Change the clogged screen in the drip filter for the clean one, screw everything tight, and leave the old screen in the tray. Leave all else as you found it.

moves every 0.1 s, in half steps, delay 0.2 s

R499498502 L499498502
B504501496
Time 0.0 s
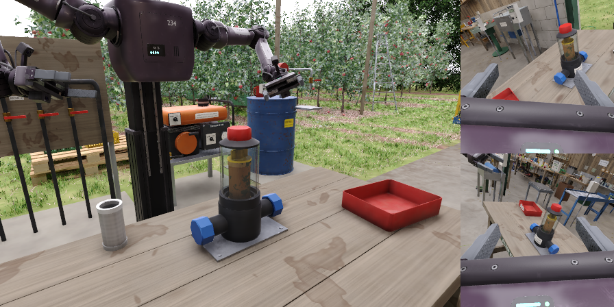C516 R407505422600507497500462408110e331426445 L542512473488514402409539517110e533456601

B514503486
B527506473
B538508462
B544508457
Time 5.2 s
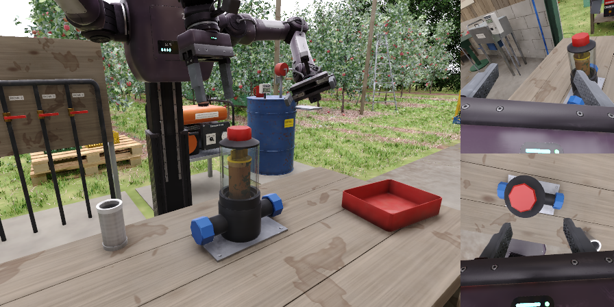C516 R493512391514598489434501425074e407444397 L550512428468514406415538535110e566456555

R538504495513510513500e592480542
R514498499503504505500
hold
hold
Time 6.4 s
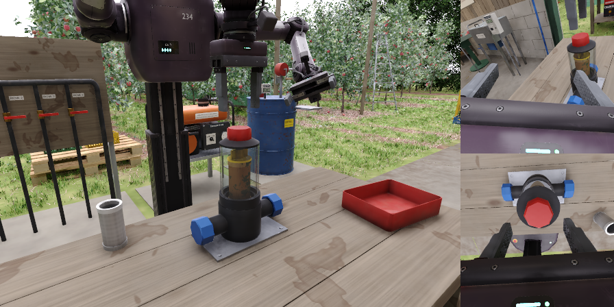C516 R503518390500600500417500444070e432436406 L550512428468514406415538535110e566456555

R496530502500532500500e509508502
R496532502500532500500e509508502
R496532502500530500500e510508503
R496530502500522500500
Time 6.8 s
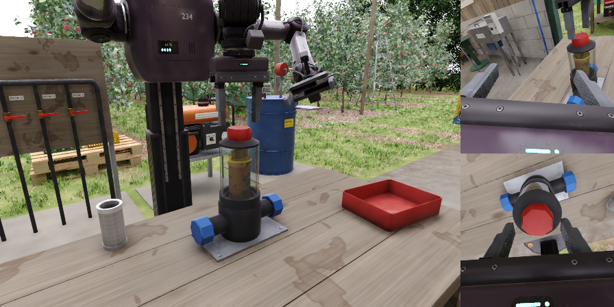C516 R503525389500600500406500467066e432437406 L550512428468514406415538535110e566456555

R497524500498512499500
R497514500
hold
hold
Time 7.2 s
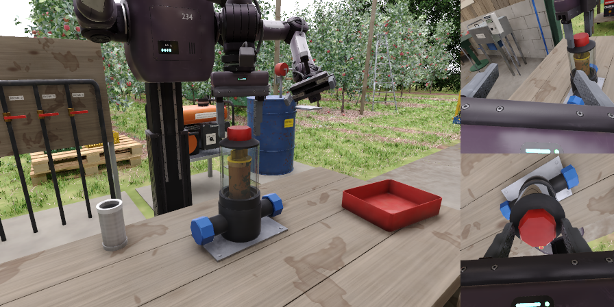C516 R503531389500600500402500481066e433439406 L550512428468514406415538535110e566456555

R496498502500500500460
R497498500500500500460
R497498500500500500460
hold
R496498502500500500460
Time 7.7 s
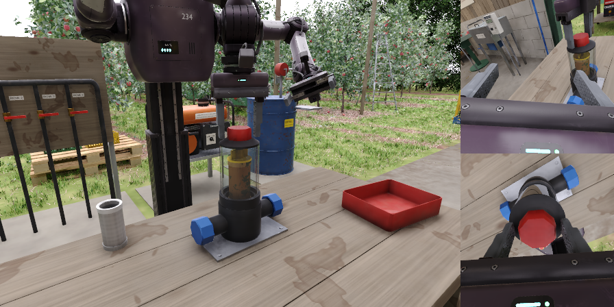C516 R503532389500600500402500481062e433440405 L550512428468514406415538535110e566456555

R497498503500500500490
R497498503500500500490
R497498503500500500490
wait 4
R497496503500484500500
R497492503500464500500
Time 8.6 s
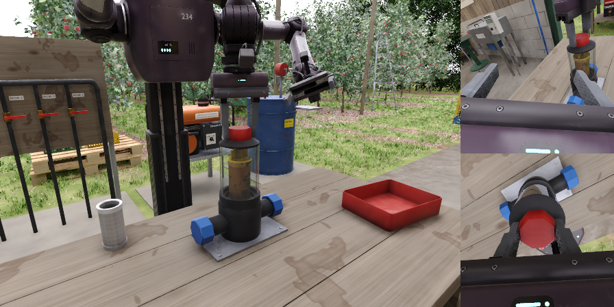C516 R503532389500600500402500481048e433440406 L550512428468514406415538535110e566456555

R497492503500432500500
R497492503500406500500
R496492502500394500500
R496492502501394498500
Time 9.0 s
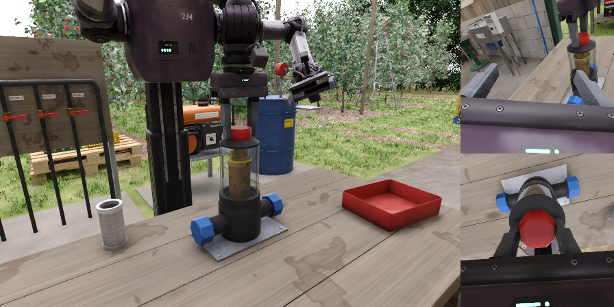C516 R503531389500600500415500447048e433438406 L550512428468514406415538535110e566456555

R496492502501396498500e510468519
R496492502501396498500e510472519
R496492502501396498500e510488510
R496492502501398498500e503498503
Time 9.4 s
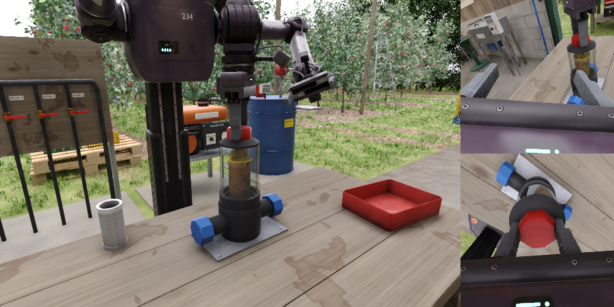C516 R503531389500600499481499402048e435432409 L550512428468514406415538535110e566455555

R496492502501398498500e503502500
R497492500501396498500e501506498
R497492500501396498500e503500503
R497492500501396498500e507488511
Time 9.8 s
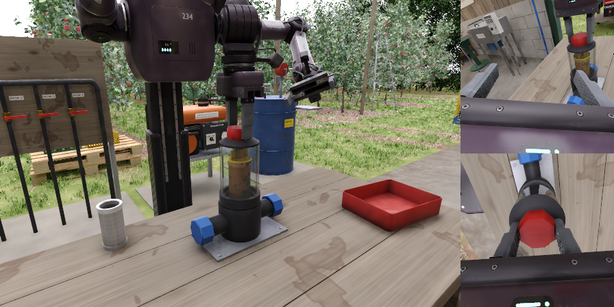C516 R503531389500600499548499412048e435430411 L550512428468514406415538535110e566456555

R497492500501396498500
R497492500501404498500
R497492500501440498500
hold
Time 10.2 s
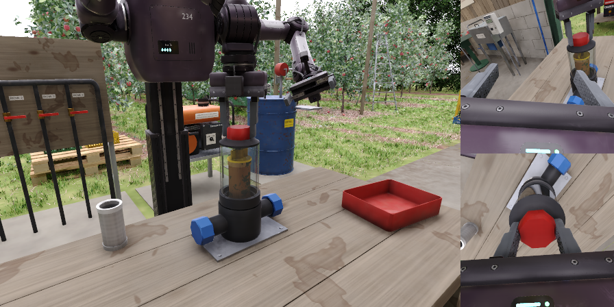C516 R503531390501600500598499483048e436427412 L550512428468514406415538535110e566456555

hold
hold
R497492500501500498518
hold
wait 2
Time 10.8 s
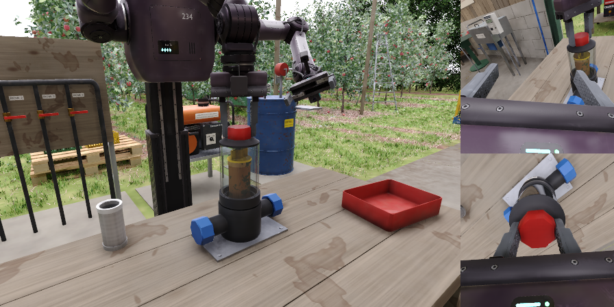C516 R503531390501600500600499500048e437425414 L550512428468514406415538535110e566456555

hold
hold
R496502502500524500500
R497502500500566500500
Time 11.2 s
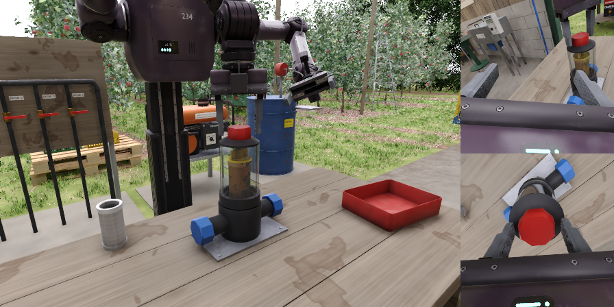C516 R503530389501600500600499500066e436425414 L550512428468514406415539535110e566456555

R497502500502592501500
R496502502502600501500
R496502502500602500500
R496502502500602500500
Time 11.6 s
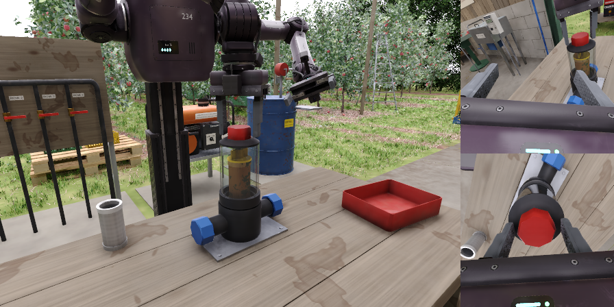C516 R503531389501600500587500450066e435428412 L550512428468514406415538535110e566456555

R497500503500600500500
R496498502500600500500
R496500502500602500500
R497500500500602500500
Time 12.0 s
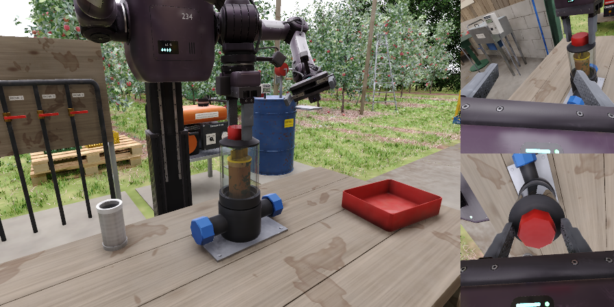C516 R503531389501600500526500403066e434434408 L550512428468514406415538535110e566456555

R497498500500602500500
R496498502500600500500e507508501
R496498502502602501500e509500505
R497498503500602500500e512502505
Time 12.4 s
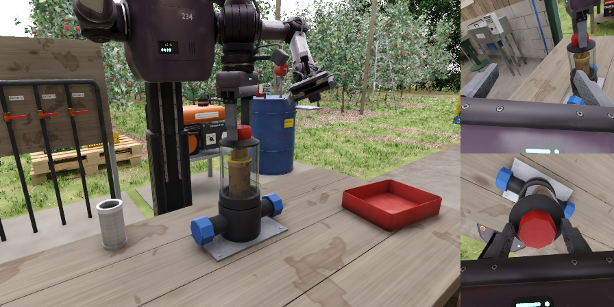C516 R503531389501600500450500414066e432440405 L550512428468514406415538535110e566456555

R497500503500602500500e510504503
R496498502500600500500e507500504
R496498502502600501500e510506503
R496498502502602501500e509502505
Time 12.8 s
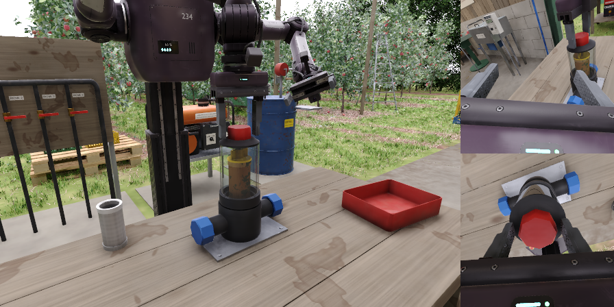C516 R503531389500600500403500475066e433440405 L550512428468514406415538535110e566456555

R497500503500602500500e510504503
R497498500500602500500e504504501
R497498500500602500500e506502502
R496498502500602500500e506502502
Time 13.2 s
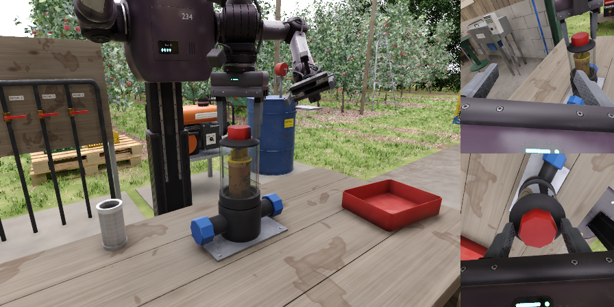C516 R503531390500600501413499550066e433440405 L550512428468514406415538535110e566456555

R496498502500602500500e506502502
R496498502500602500500e506502502
R496500502500602500500e509504502
R496500502500602500500e507506501
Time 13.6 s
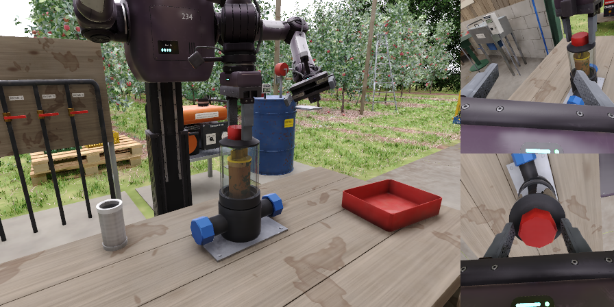C516 R503531389500600501465499594066e433440405 L550512428468514406415538535110e566456555

R497498500502602501500e504506501
R497498500502602501500e503502503
R497498503500578500500
R497498503500536500500
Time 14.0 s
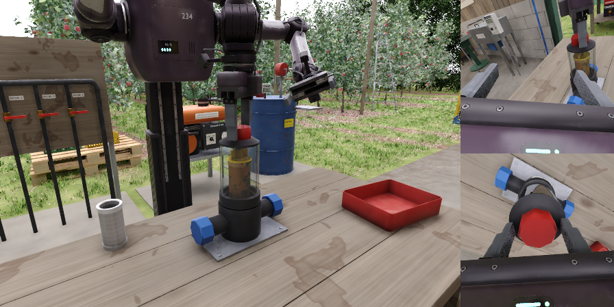C516 R503531389500600501550499586066e433440405 L550512428468514406415538535110e566456555

hold
hold
R496498502498500499460
R496498502498500499460
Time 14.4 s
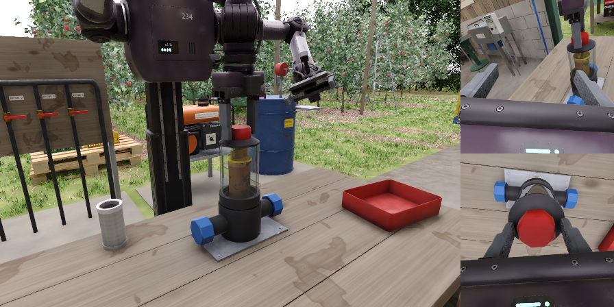C516 R503531389500600501571499571066e433441405 L550512428468514406415538535110e566456555

R497498500500500500460
hold
hold
R496500502500500500460
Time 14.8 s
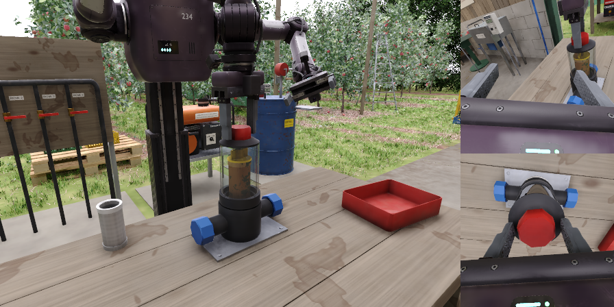C516 R503531389501600501571499570066e432441405 L550512428468514406415538535110e566456555

R497500503500500500490
R497500503500500500490
R496500502501498498490
hold
hold
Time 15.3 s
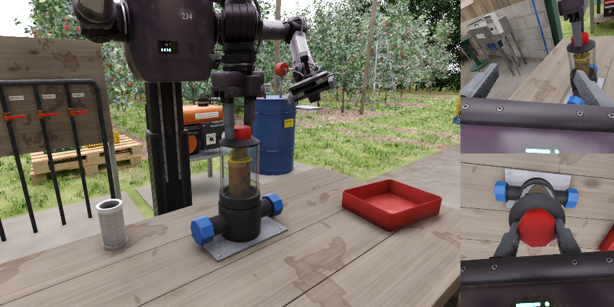C516 R503531389500600501571499570048e433441405 L550512428468514406415538535110e566456555

hold
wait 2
R497498503501456498500
R497496503501410498500e510474513
R497496503501396498500
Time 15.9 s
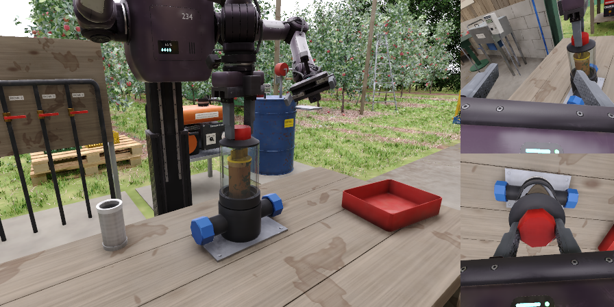C516 R503531389500600501567499574048e432441405 L550512428468514406415538535110e566456555

R496494502501396498500
R496492502501396498500
R496492502501394498500e513472519
R496492502501394498500
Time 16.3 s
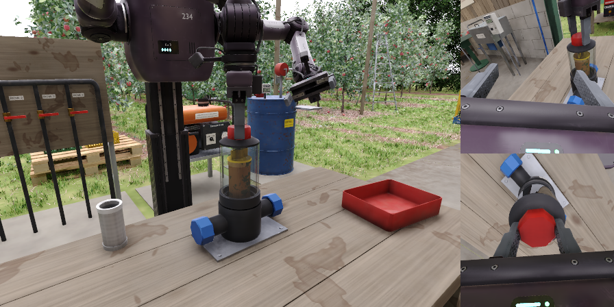C516 R503531389500600501494499600048e434435407 L550512428468514406415538535110e566456555

R496492502501396498500e508486512
R496492499501396498500e505500504
R496492499501394498500e503504500
R496492499501394498500e503504500
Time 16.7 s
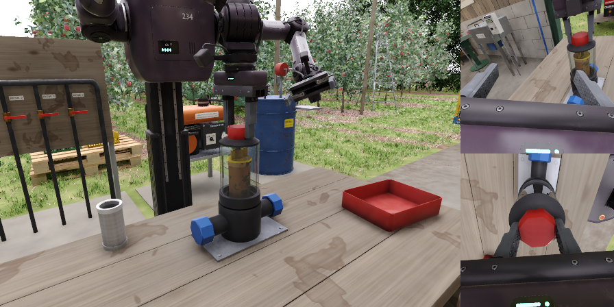C516 R503531390499600500424499564048e435430411 L550512428468514406415538535110e566456555

R496492499501396498500e504500501
R497492500501396498500e506500502
R497492500501396498500e506502502
R498492499501396498500e504504501
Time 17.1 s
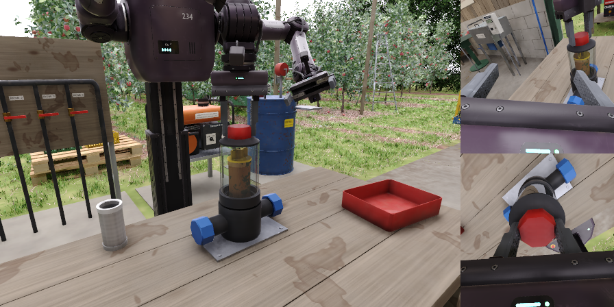C516 R503531390499600499401499489048e435430411 L550512428468514406415538535110e566456555

R498492499501394498500e505498504
R498492499501394498500e504502501
R498492499501394498500e503504500
R498492499501396498500e503504500
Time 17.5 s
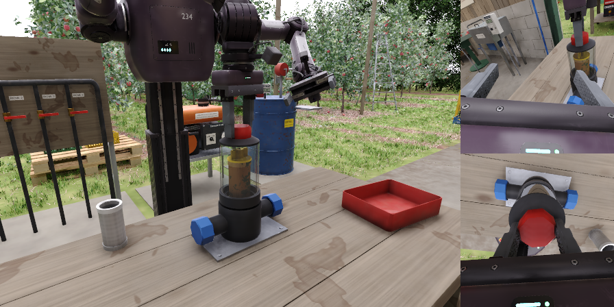C516 R503530389500600499440499420048e435429411 L550512428468514406415538535110e566456555

R499492502501396498500e504502501
R499492502501394498500e506500502
R499492502500394500500e506500502
R499492502500394500500e506502502
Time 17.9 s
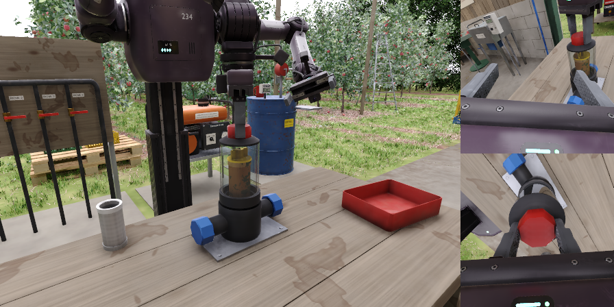C516 R503530389501600499516499401048e435429410 L550512428468514406415538535110e566456555

R499492502500396500500e506502502
R499492502500396500500e508498506
R499492502500394500500
R497492503500394500500
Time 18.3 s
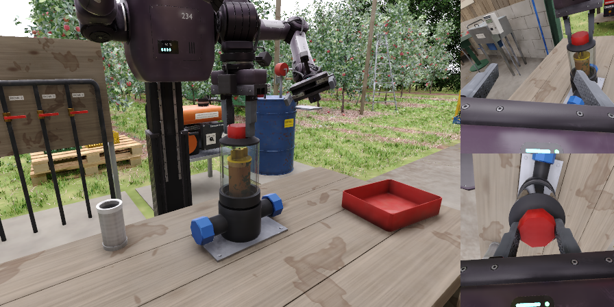C516 R503530389501600500583499444048e434429410 L550512428468514406415538535110e566456555

R497492503500402500500
R497492503500440500500
R497492503500480500500
hold
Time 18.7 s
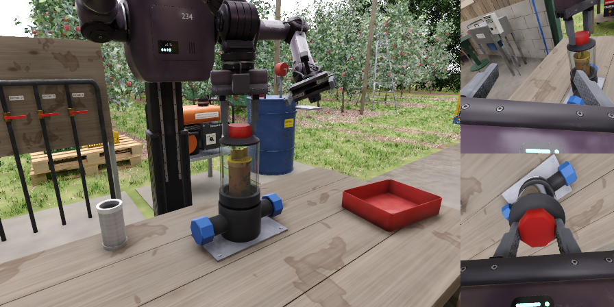C516 R503530389501600500599499515048e436425414 L550512428468514406415538535110e566456555

hold
R497492503500500500518
hold
hold
hold
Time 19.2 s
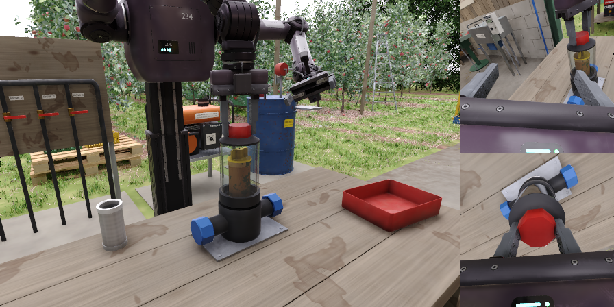C516 R503530389501600500598499518048e437424415 L550512428468514406415538535110e566455555

hold
hold
R496502499500524500500
R494502501500566500500
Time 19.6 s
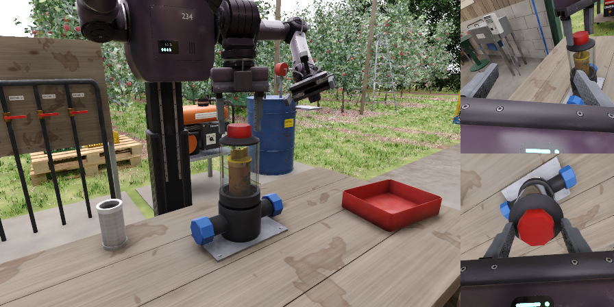C516 R504529390501600500598499518066e437424415 L550512429468514406415538535110e566456555

R496502502500592500500
R496502502500600500500
R496502502500602500500
R497500500500602500500
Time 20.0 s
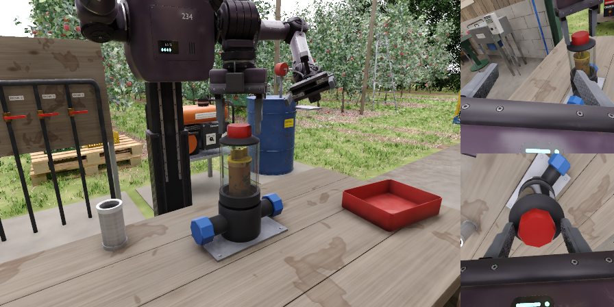C516 R503530389501600500597499476066e435427412 L550512428468514406415538535110e566456555

R497500500500602500500
R497500500500602500500
R496500502500600500500
R496498502500600500500
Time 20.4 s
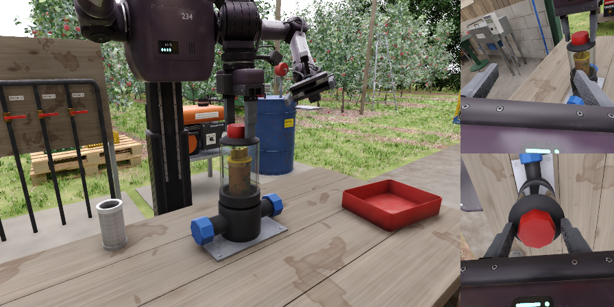C516 R503530389501600500543499410066e434433408 L550512428468514406415538535110e566456555

R496498502500602500500
R496498502500602500500e504514498
R497498500500602500500e506504502
R497498503500602500500e507502504
